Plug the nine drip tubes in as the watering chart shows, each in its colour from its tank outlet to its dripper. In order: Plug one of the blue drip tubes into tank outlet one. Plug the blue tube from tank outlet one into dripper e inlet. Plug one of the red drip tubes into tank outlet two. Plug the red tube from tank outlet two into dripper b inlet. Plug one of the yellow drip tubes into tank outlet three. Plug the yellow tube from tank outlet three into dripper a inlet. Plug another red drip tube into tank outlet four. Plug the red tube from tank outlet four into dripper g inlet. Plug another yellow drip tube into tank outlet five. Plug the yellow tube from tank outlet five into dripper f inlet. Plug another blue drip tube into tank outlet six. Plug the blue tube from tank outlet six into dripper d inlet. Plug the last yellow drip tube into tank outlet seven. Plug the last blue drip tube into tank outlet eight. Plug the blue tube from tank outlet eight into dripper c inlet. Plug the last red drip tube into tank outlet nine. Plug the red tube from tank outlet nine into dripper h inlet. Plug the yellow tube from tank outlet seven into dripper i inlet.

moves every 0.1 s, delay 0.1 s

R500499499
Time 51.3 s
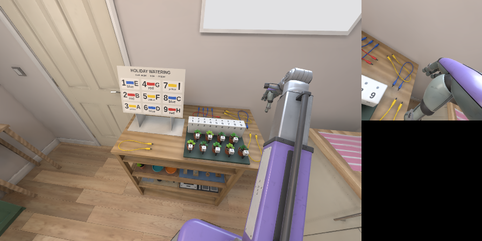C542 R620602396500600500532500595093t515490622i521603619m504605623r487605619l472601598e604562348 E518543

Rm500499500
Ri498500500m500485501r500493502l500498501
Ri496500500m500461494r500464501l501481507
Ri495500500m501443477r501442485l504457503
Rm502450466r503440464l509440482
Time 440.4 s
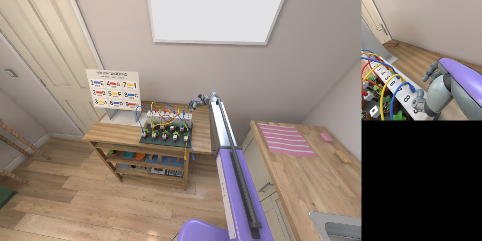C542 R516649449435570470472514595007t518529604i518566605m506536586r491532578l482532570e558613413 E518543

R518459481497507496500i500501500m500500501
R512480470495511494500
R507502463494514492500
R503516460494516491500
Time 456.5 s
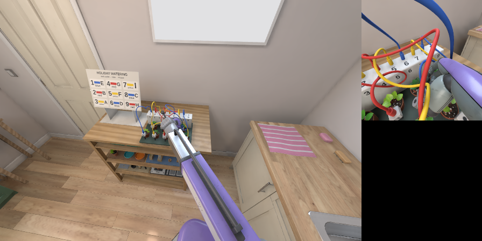C542 R482666421458577548584513552003t517532603i518564605m506536586r492532579l482532571e492625356 E518543

R513494475
R519489468
R524483464t500498500i500502500
R528472464
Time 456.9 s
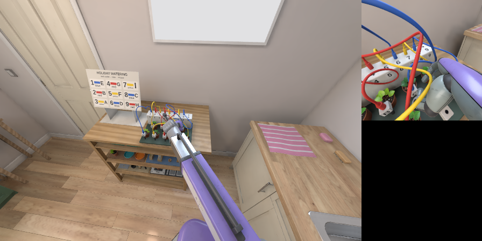C542 R487664413458577548584513552003t518532603i518564605m506536586r492532579l482532571e496623348 E518543

R529463468
R524453478
R518447489
R514442497501497498500
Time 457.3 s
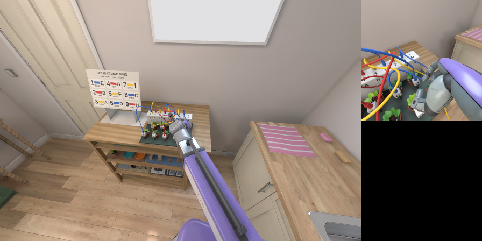C542 R497650400458577548584513552006t518530603i518565605m506536587r492532579l482532571e506612336 E518543

R512443500502495496500
R511452501504491493500
R511462503506487489500
R510472503507486487500
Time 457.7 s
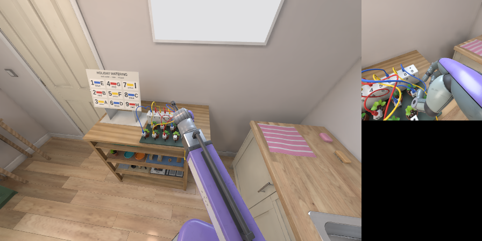C542 R502629400459578547581508558006t518530603i518566605m506536587r492532579l482532571e510596335 E518543

R508477503508486487500
R507479503508486487500
R508479503508487486500
R507479503508488485500
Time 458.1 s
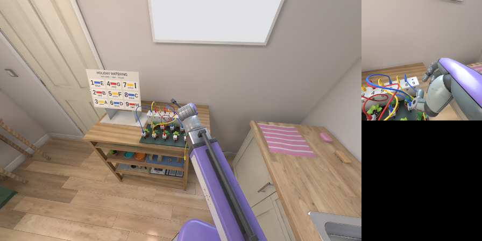C542 R505619401464581547568488572006t518530603i518566605m506536587r492532579l482532571e515591332 E518543

R507479502508489485500
R507480502508489485500
R508481502508489485500
R508481502508490484500
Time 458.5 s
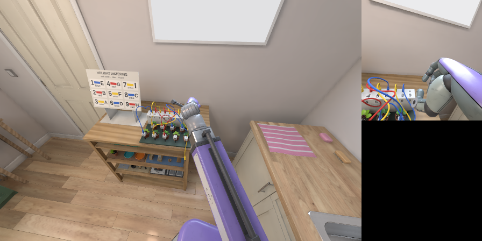C542 R508611403475582551548465580006t518530603i518566605m506536587r492532579l482532571e519588331 E518543

R507480501508490484500
R507480501508491484500
R507481502509492483500
R507481502509492483500
